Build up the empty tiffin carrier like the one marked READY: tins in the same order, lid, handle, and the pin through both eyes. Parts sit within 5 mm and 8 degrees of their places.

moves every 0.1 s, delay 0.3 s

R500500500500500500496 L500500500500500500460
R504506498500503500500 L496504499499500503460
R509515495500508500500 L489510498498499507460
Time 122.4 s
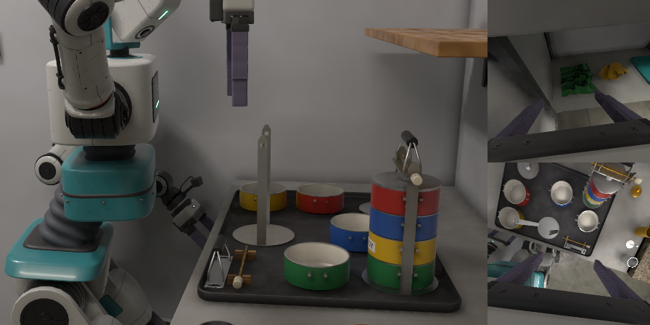C513 R497533513500600500509500400128e442491468 L490655633569571487489493401128e369599654

R516526492500512500500 L484513498497498509500
R521533489500516500500 L482514497497498510460
R523536488500518500500 L482513497497499510460
R524538488500518500500 L481512497497499510460
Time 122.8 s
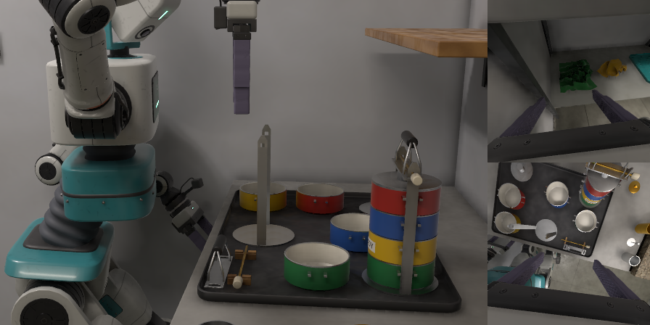C513 R499536512500600500503500400124e443492468 L487657633565574486490491401118e369599654

R524538488500519499500 L480512497498498511460
R524537488500519499500 L481511496498498511460
R524536488500518499500 L481510496498499510470
R524537488500518499500 L480509497498499510500
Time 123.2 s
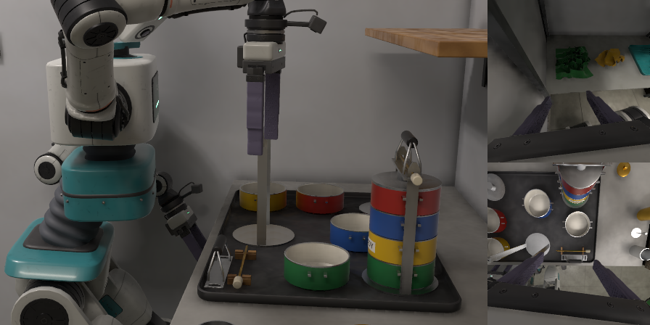C513 R510554506499600500473500404124e447496466 L478664632552584484495484401080e369599654

R524537487500518499500 L479509497497499510500
R524538487500519500500 L479508496497499510500
R523536489500518500500 L484505497499499508500
R520532490499516499500
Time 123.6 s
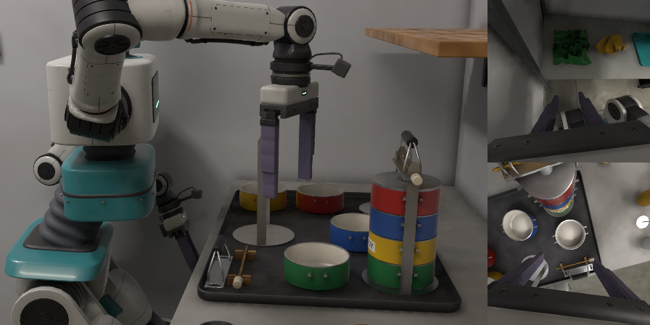C513 R520571501500600500447500415124e453498466 L469668630539590482500481402048e369599652

R515527493499512499500 L499500500
R508524496500508499500
R504517498
hold
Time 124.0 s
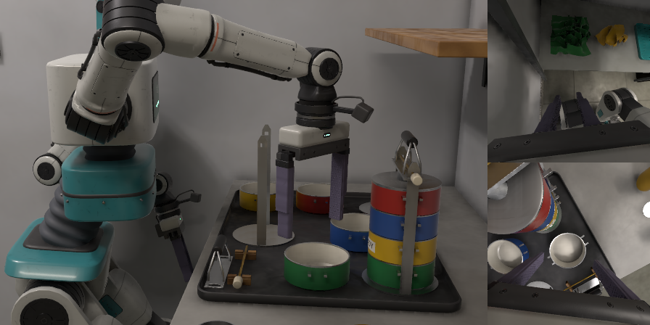C513 R529585496499600500428499430124e462501468 L464670629531593481503479402039e369599652

hold
hold
R500500500
R500503500
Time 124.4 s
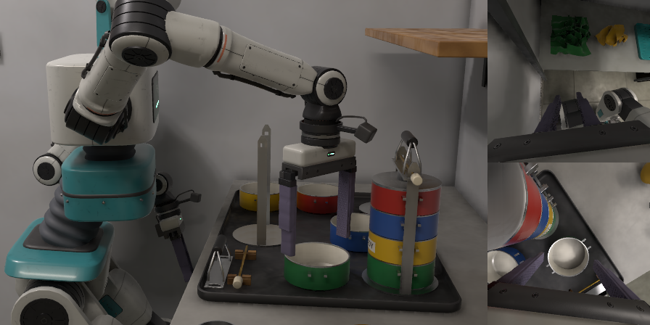C513 R531592495500600500423500436124e465502468 L464670629531593481503479402039e369599652

R500514500500501500500
R500524500
R500525500
R500519500
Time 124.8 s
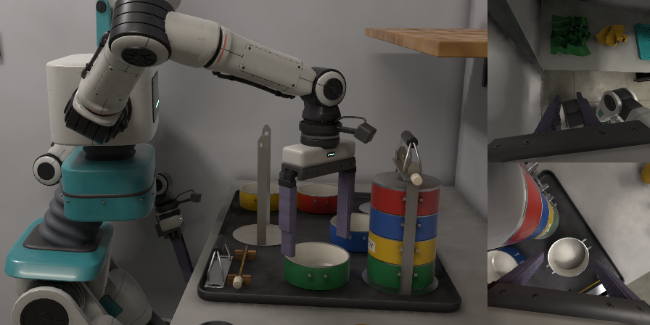C513 R531593495500600500423500436124e465503468 L464670629531593481503479402039e369599652

R500510500
hold
hold
R500500501500500500460
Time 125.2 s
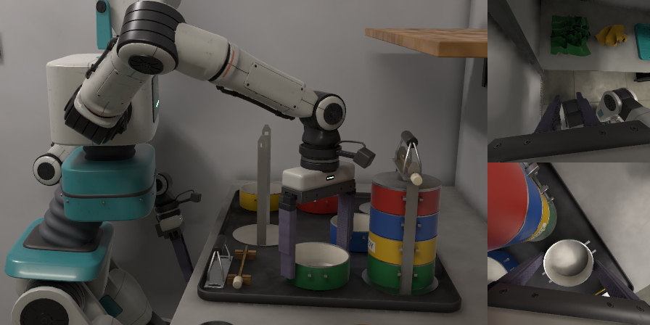C513 R531603495500600500423500436124e468505468 L464670629531593481503479402039e369599652

R500500500500500500460
R500500500500500500460
R500500500500500500460
R500500500500500500490
R499491500500501500490
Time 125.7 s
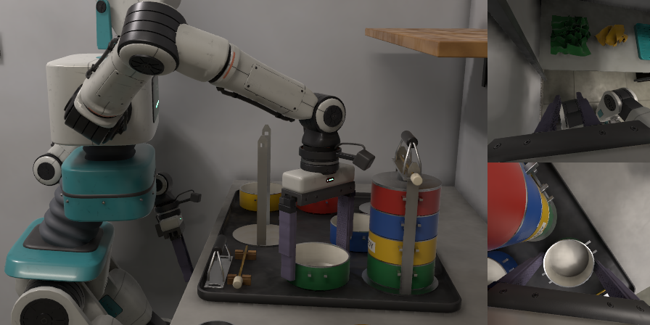C513 R531603495500600500423500436112e468506468 L464670629531593481503479402039e369599652

R496478499500503500490
R490466497500507500500
R482458495500512500500
R477454494500514500500
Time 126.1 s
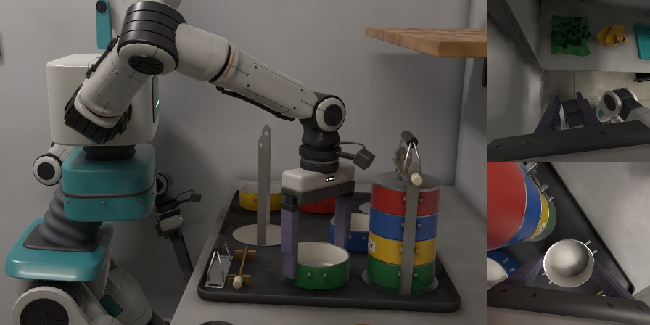C513 R531602495500600500423500437111e468505468 L464670629531593481503479402039e369599652

R476453493500515501500
R476453493500515501500
R475453493500515501500
R475453492500515501500
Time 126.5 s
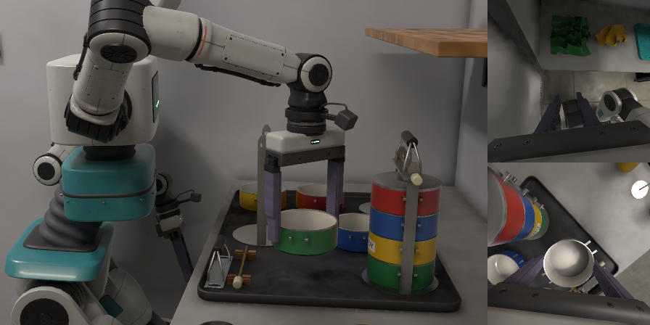C513 R524584493501600500414501450111e456501465 L464670629531593481503479402039e369599652

R476453492499515501500
R476453493499515500500e474485508
R476453493500515500500
R479459494500513501500 L500500500
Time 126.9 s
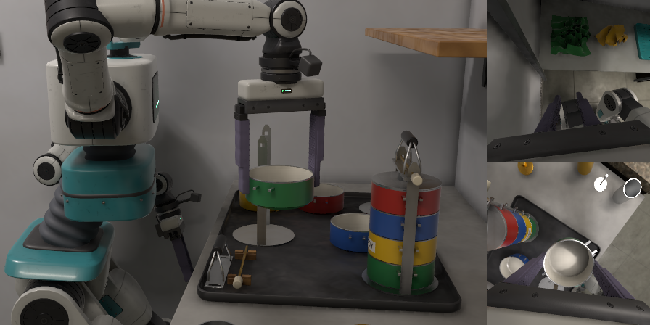C513 R513564490500600501404501471111e443497464 L464670629531593481503479402039e369599652

R484470495500511501500
R490484496500507500500
R495497498500503500500
R499503500
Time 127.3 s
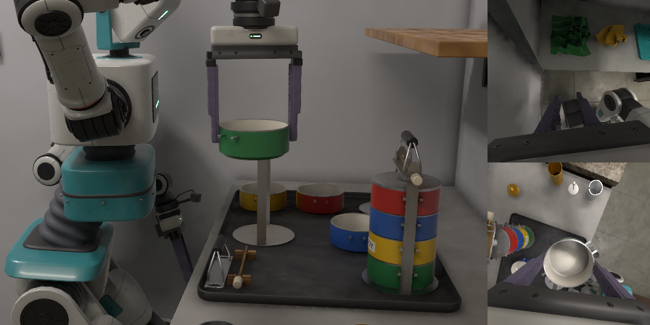C513 R503544487500600500400500493111e432492467 L464670629531593481503479402039e369599652

hold
R500501500
hold
hold
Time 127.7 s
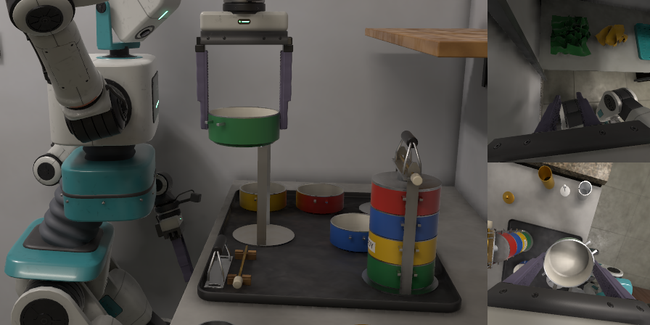C513 R500540486500600501400500499111e430491468 L464670629531593481503479402039e369599652

B499500503
B495500513
B490500525
R500499501 B485500537
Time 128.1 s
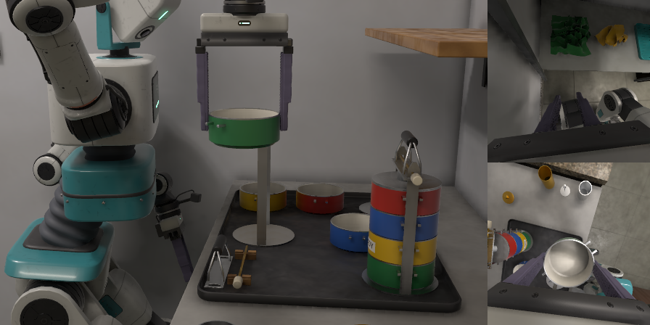C513 R500541486500600500400500499111e430491467 L464670629531593481503479402039e369599652

B481499548
B478498557
R500499500 B476498564
B473499569
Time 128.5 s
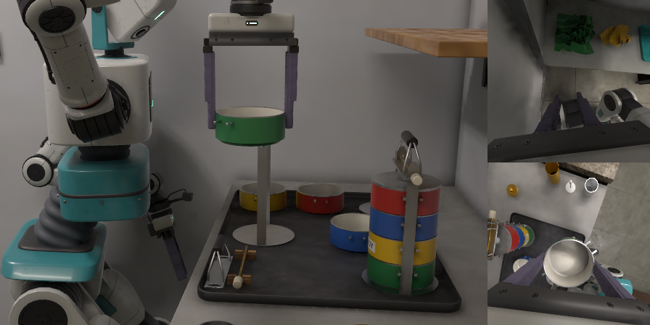C513 R503541491500600500400500494111e434491469 L458670631532593483508479402039e360599648

L499500501 B472499573
B471498575
R500500500 L500500500 B471497574
B473498571
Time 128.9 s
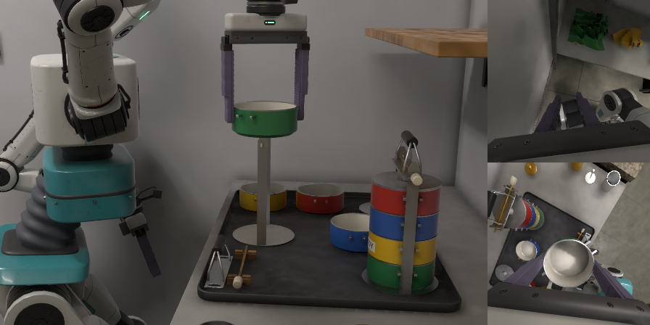C513 R509541510500600500404500473111e446491473 L436670638535593490528479406039e339599634

B475499566
B477499559
B480499550
B485499540
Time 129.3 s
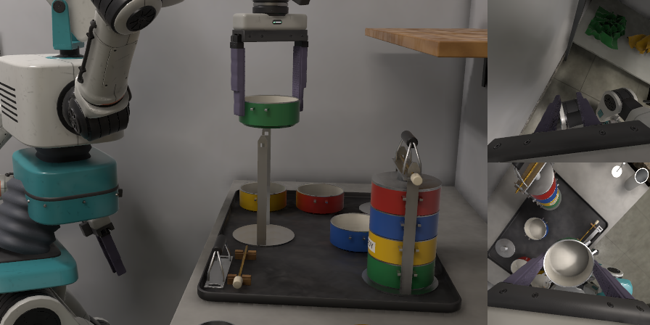C513 R512541528500600500411500454111e458491481 L414670639536593497547479414039e317599613

B489499529
R501500500 L501500500 B494500517
R500500498
hold
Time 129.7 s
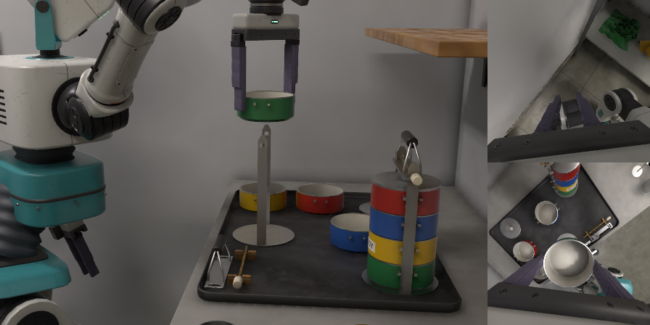C513 R510541545500600500421500438111e466491487 L394670636536593504562479424039e305599596

hold
hold
hold
R500506499
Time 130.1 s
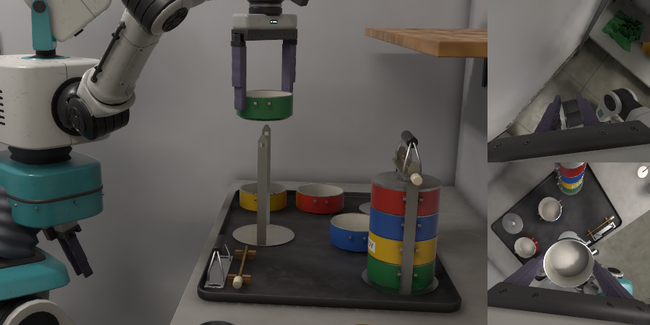C513 R510541548500600500423500436111e467492488 L391670635536593505564479426039e303599593

R500513498
R500515498
R500514499
R500516500
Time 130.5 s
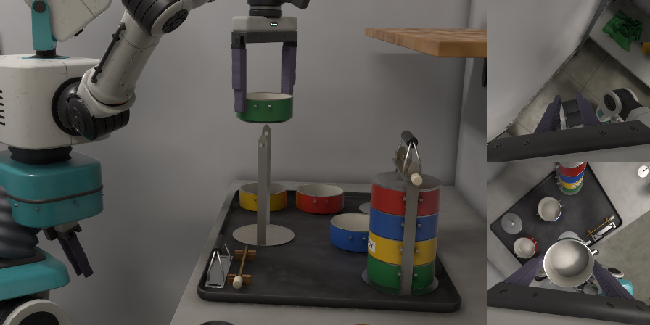C513 R510542548500600500423500436111e467492488 L391670635536593505564479426039e303599593

R500521500
R501530500
R500539500
R500545500e507515493
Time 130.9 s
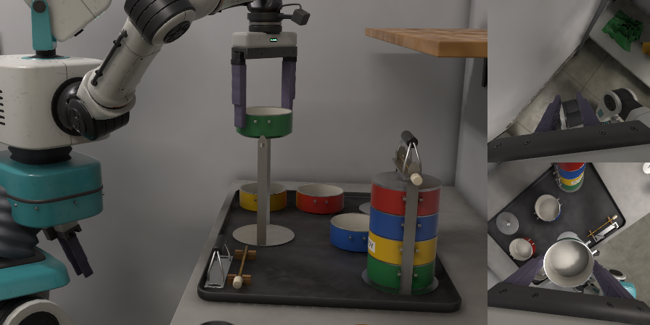C513 R510551547500600500423500436111e469495486 L391670635536593505564479426039e303599593

R500548500e507515494
R500549500e508516496
R500550500e509515498
R500549500
